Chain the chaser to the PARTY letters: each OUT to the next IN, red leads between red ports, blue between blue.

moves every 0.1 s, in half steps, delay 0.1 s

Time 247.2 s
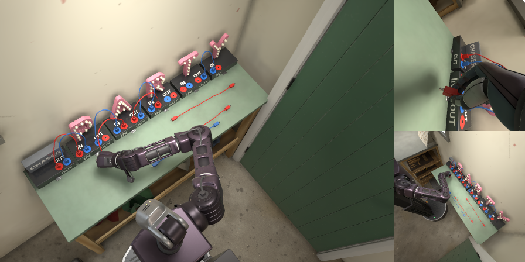C565 R446840368482587547403490480007t512527605i520548606m506547605r491535547l482535543e539793375

R522492528530474510500
R520494528530474512500
R518494529529474514500
R515496530529474516500
R512496533528474518500
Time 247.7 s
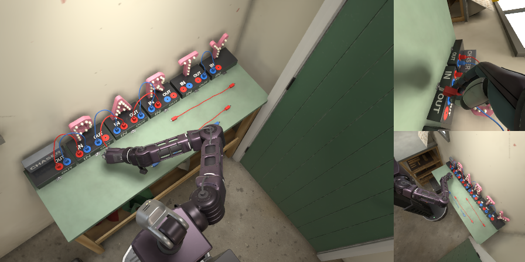C565 R450838376461570560411488456007t512527605i520548606m506547605r491535547l482535543e550791375

R508496534528474518500
R503498537527474519500
R494498542527474521500
R486504548525476521500
R472508554522476522500
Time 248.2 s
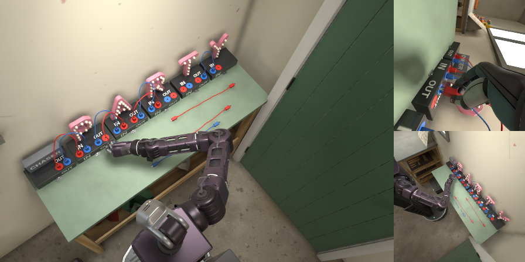C565 R450836386438547563425487436007t512527605i520548606m506547605r491535547l482535543e556795371

R464512551519480519500
R463512543514486515500
R470508526508492509500
R484504511
hold
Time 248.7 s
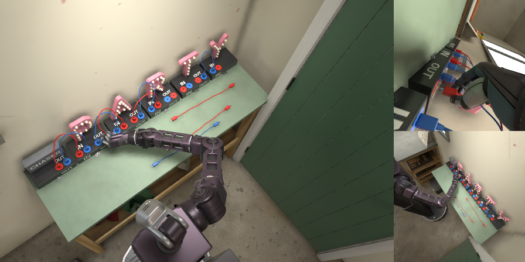C565 R442839396427534559434486426007t512527605i520548606m506547605r491535547l482535543e549804367

hold
hold
R499502497499500504500
R496506499496500505500
R496508499496500505500
R499508497
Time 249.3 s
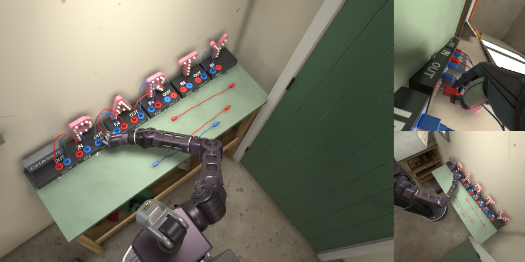C565 R442839396426533559434483427007t512527605i520548606m506547605r491535547l482535543e548806366

R501512498
R501512498500498500500
R502518501500492500500
R503524503501488498500t502517494i498489496m499492496r500501500
R503530505499484497500t503519494m499491496
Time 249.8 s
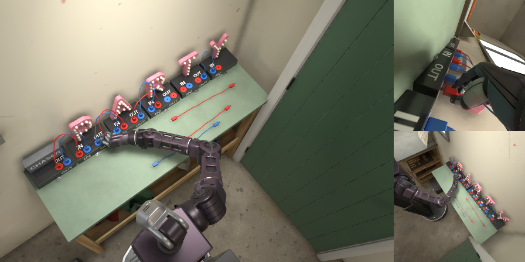C565 R442842396424532556437482424007t512528605i520548606m505547605r491535547l482535543e546808365

R505534504499484497500t503521492i498487495m499490495
R505530504499488496500
hold
R501520503
hold
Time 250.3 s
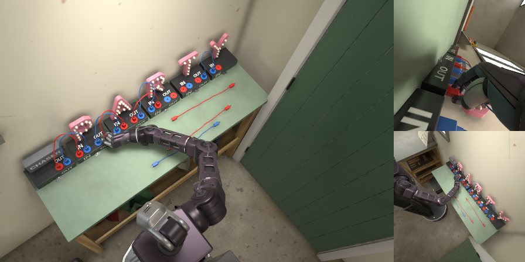C565 R442844396419532549444482419006t509529604i521548606m504548606r492536547l482535543e543807366

hold
R500508500501500498500t503510497i498493498m501494498
R501500498t501500500i500499500m500499500
R499498497500500500500t500498500i500502500m500502500
R503498497t500496500i500504500m499504500
R522492490501502498500t501492500i500510499m500509499r500500501l500500501
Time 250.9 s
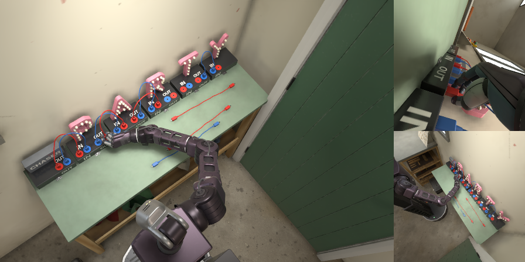C565 R442843396419532549444482419012t509527604i521551607m504550606r492536547l482535543e545807366

R545484483499506496500t502494500i499507499m501508499r500499504l500498504
R573480484496516492500t502498500i499503499m501505499r500499503l500499503
R588478489493524489500t502501500m501501500r500499505l501498504
R593482499492530487500m501499500r500499504l500500502
R590484507490534486500i500499500r500499504
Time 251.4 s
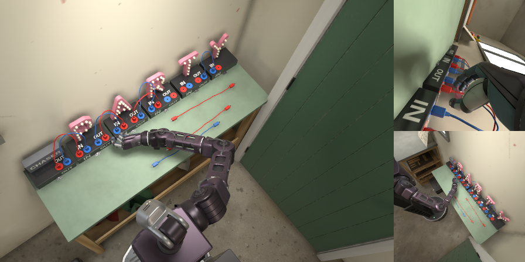C565 R460840394429539559432483429022t512522604i520557606m505557605r492534553l482533548e564801365

R586488514487536487500t501500500r500500502l500500501
R581490516487536487500
R578492519485538487500r500500501l501499502
R577492521485538489500
R574492524484538491500
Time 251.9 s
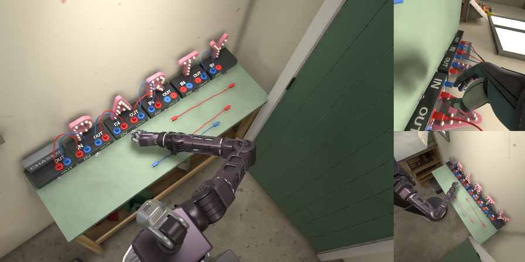C565 R481838399455554571412485455021t512523604i520556606m505556605r492534556l482533550e580792361

R573492526484536491500
R572492530484536492500
R570492531484536492500
R569492533483538494500
R568492537483538494500
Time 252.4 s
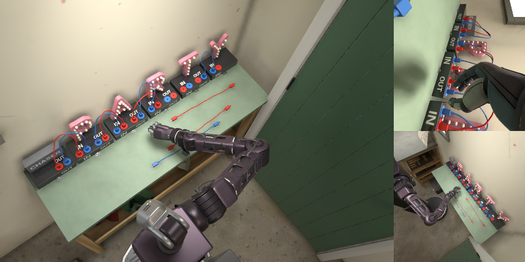C565 R500836406481566573402487487021t512523604i520556606m505556605r492534556l482533550e588782359

R569492540482536496500
R568492541482536498500
R569492546482538498500
R568492548481538500500
R568490550483538501500
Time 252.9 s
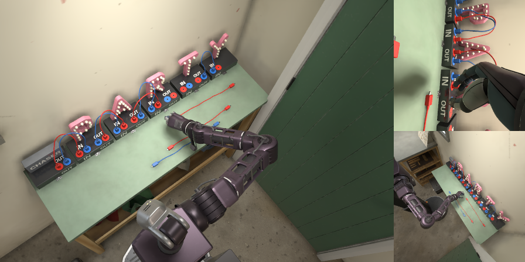C565 R518835417504577563403489520021t513523604i520556606m505556605r492534556l482533550e592772359

R567490552482536503500
R567490553482536505500
R564490555482536505500
R563492557484538505500
R562494554485538508500
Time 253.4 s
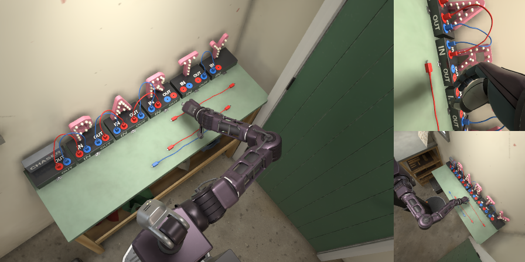C565 R535833430518586547414491550021t513523604i520556606m505556605r492534556l482533550e593767359

R563496552485538508500
R560498549485538508500
R553506545484538510500
R541512537488534511500
R524510523491522508500
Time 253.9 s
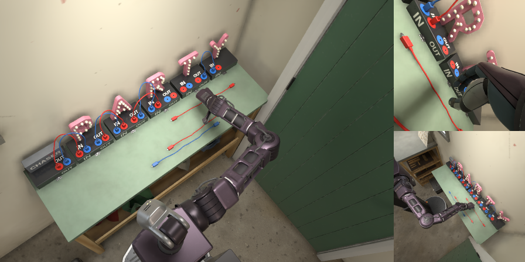C565 R549834441522593529434493575021t513523604i520556606m505556605r492534556l482533550e591770360

R508504507497510503500
hold
hold
hold
B500497500
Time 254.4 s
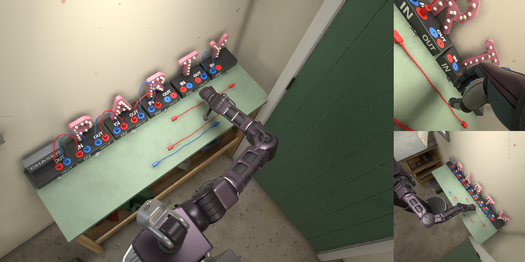C565 R550835442522594526438493578021t513523604i520556606m505556605r492534556l482533550e590771361

B500489500
B500477500
B500465500
B500456500
B501451500
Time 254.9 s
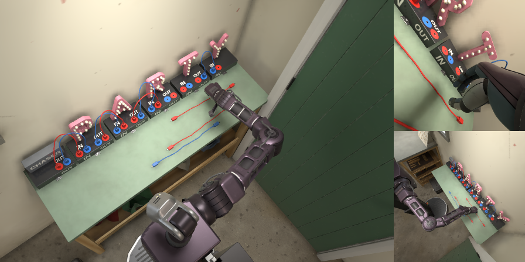C565 R561835450522594527438493578021t513523604i520556606m505556605r492534556l482533550e601772369

B501449500
B501450500
B500457500
B500466500
B500477500
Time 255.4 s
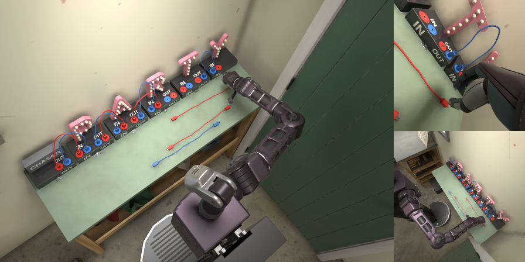C565 R580835466522594526438493578021t513523604i520556606m505556605r492534556l482533550e619771384

B500489500
hold
hold
hold
hold
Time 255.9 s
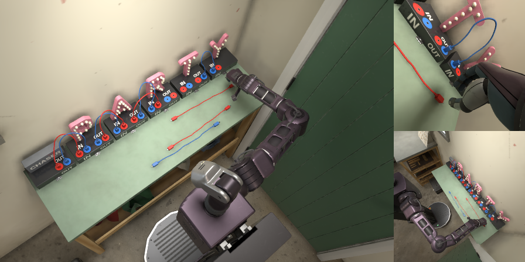C565 R581835467522594527438493578021t513523604i520556606m505556605r492534556l482533550e621771386

hold
hold
hold
R501524509
R505550523
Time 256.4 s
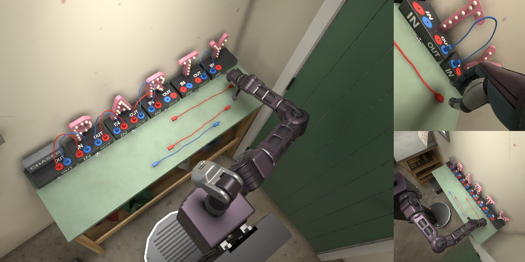C565 R582836468522594527438493578021t513523604i520556606m505556605r492534556l482533550e621773386

R505570529
R503568528
R501562521
R501552515
R499540508
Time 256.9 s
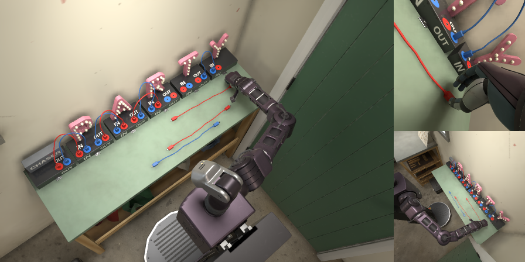C565 R583852474522594526438493578021t513523604i520556606m505556605r492534556l482533550e612785389

R499528504
R498516499
hold
hold
Rt500504500i500494500m500495500
hold
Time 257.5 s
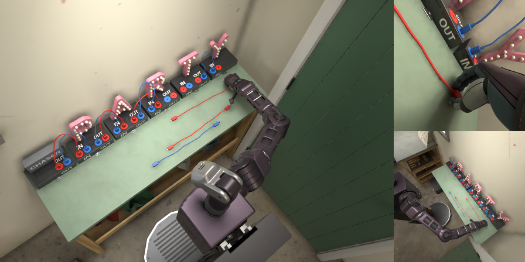C565 R583856475522594527438492578021t513523604i520556606m505556605r492534556l482533550e610788389

R501502498t500504500i500493499m500495500
Rt500504500i500492499m500495500
Rt500504500i500493499m500495500
Rt500499500i500494500m500500499
Ri499494500
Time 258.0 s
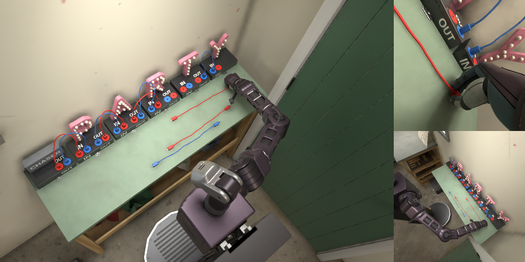C565 R583856475522594527438492578010t513527605i521548606m505550606r492534556l482533550e610788389

Rt500505499i499498499m500496499
Rt501514496i498495497m500493498r500500498l500500499
Rt502520494i498493496m499490497l500500498
Rt502521492i498491496m499490495r500500497
Rt502519493l501500498
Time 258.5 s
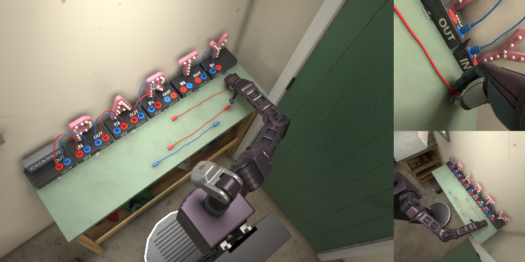C565 R583856475522594527438492578008t513528604i520547605m505549605r492534554l482533548e610788389

Rr500500498l501501498
Rt502519493r500500498
Rr500500498l500500498
hold
R499498497r500500498l500500498
R497484495499504502500
R496464494498508506500r500500498
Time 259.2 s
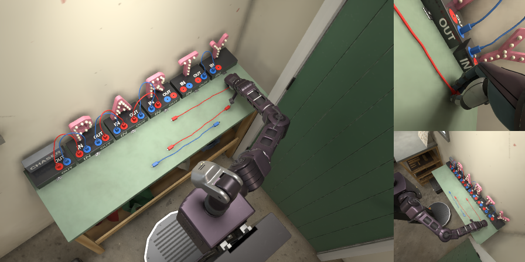C565 R583855475522594526438493578007t513528604i520547605m505549605r492534550l482533544e610788389

R493448489496514513500t501514496i499493498m499492497r500501498l500501499
R492442487493522521500
R489450484491526527500t501514495
R489462482493528529500t501515495r499501499l500501499
R489470482494528530500
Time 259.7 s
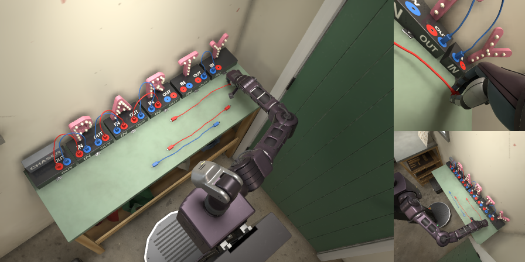C565 R581844472509598518455488588008t512528605i520547606m505549606r492535548l482535543e616781387

R489476482496528530500
R487480481498528531500r500501499
R488484479500528532500
R488486479502526532500
R490488480502526532500
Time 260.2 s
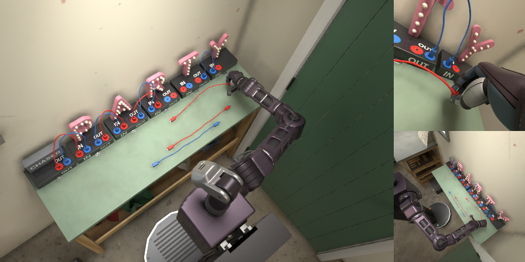C565 R578839468488598518480480596008t512528605i520547606m505549606r491536547l482535542e621777384

R488490479502526532500
R488492479504528533500
R487494477506528533500
R487496477506528533500
R487498477508526532500
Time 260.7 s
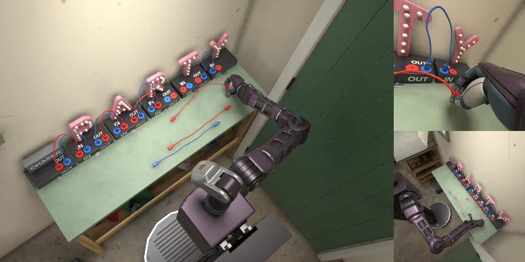C565 R574837463467591526509475596008t512528605i520547606m505549606r491536547l482535542e625780379

R487498477511526531500
R487500477513526532500t502516495i498492497m500491497e500580448
R487500477513526530500t502518494i498491497m500490496
R487502477516526528500t502520493i498490496m500489495
R485504476518526529500t501516495i499492497m500491496
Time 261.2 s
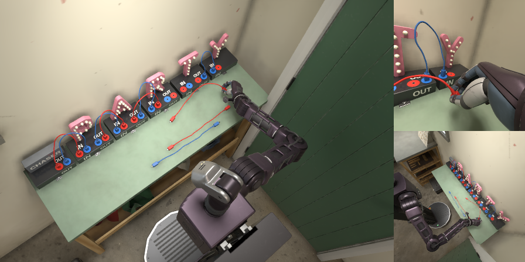C565 R571837458453577544536471589007t513528605i520546606m505549606r491536547l482535542e625799366

R485504476520526530500
R483504475520524528500t502519493i498491496m499490495
R483506475521524526500t502517494i498492497m499491496
R482506477522522522500t501516495i498493497e422580436
R486504485514516515500t502517494e442550458
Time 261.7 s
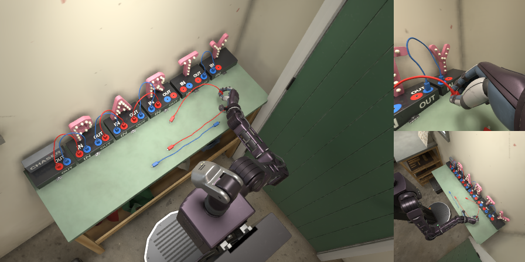C565 R568837453449556565560468574007t513527605i520546606m505549606r491536547l482535542e610822349

R492502493t501516495e472522482
R498500499502502501500e494504498
hold
hold
hold
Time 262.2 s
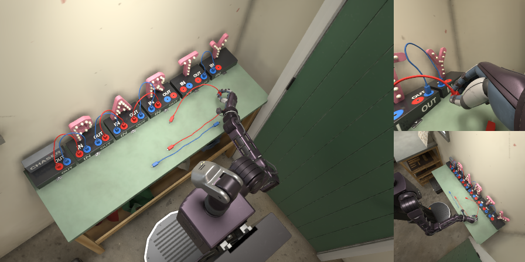C565 R567838453450553569563468571007t512527605i519546605m505548606r491536547l482535542e607824347

hold
hold
R497500501
hold
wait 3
B500493500
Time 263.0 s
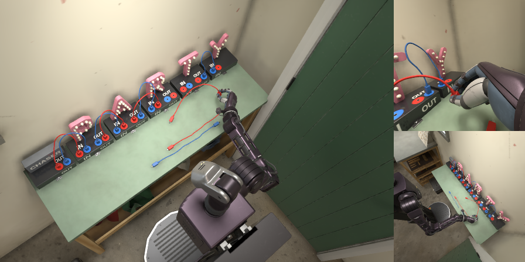C565 R567838453450553569563468571007t512527605i519546605m505548606r491536547l482535542e606824347

B500480500
B500465500
B500455500
B500451499
R500500500 B500453499
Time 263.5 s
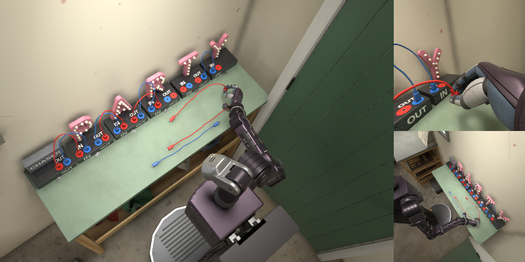C565 R579838463450553569563468571007t512527605i519546605m505548606r491536547l482535542e621824358

B500460500
B500471500
B500486500
hold
B500500500
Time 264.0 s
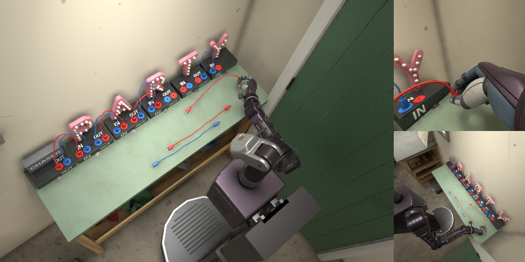C565 R592838472450553569563468571007t512527605i519546605m505548606r491536547l482535542e631824366

B500499500
B500497500
B500495500
B500494500
B500493500
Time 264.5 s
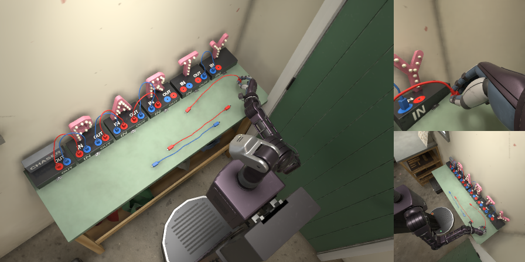C565 R592838473450553569563468571007t512527605i519546605m505548606r491536547l482535542e632824367

B500493500
B500492500
B500491500
B500490500
B500490500
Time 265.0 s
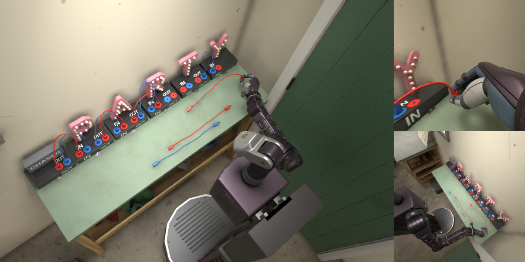C565 R595838475450553569563468571007t512527605i519546605m505548606r491536547l482535542e636824370

B500490500
B500490500
B500489500
B500489500
B500489500
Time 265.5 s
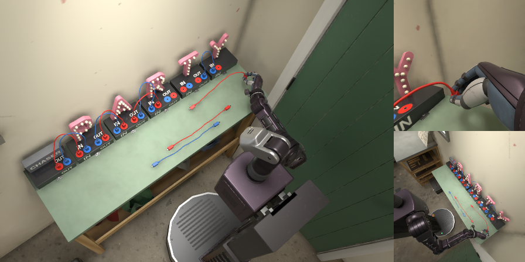C565 R600838479450553569563468571007t512527605i519546605m505548606r491536547l482535542e640824373

B500489500
B500489500
B500489500
B500490500
B500491500
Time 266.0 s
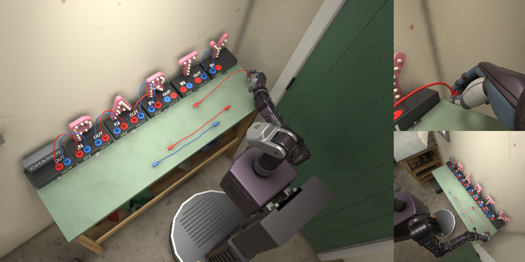C565 R604838482450553569563468571007t512527605i519546605m505548606r491536547l482535542e644824377

B500491500
B500491500
B500492500
B500493500
B500494500
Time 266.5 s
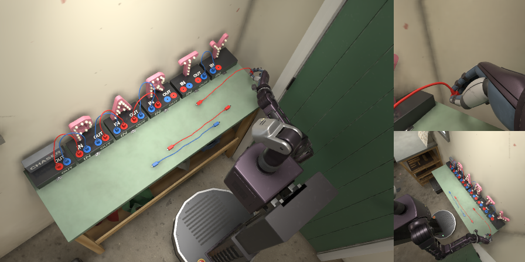C565 R608838485450553569563468571007t512527605i519546605m505548606r491536547l482535542e648824379

B500495500
B500496500
hold
B500498500
hold
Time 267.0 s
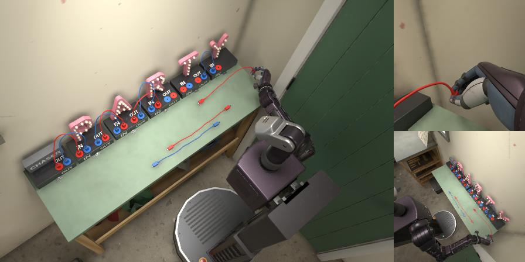C565 R610838486450553569563468571007t512527605i519546605m505548606r491536547l482535542e649824381

hold
B500499500
B500498500
B500497500
B500496500
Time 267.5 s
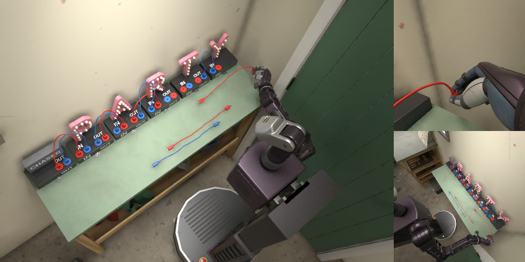C565 R610838487450553569563468571007t512527605i519546605m505548606r491536547l482535542e650824381

B500495500
B500495500
B500495500
B500495500
B500495500
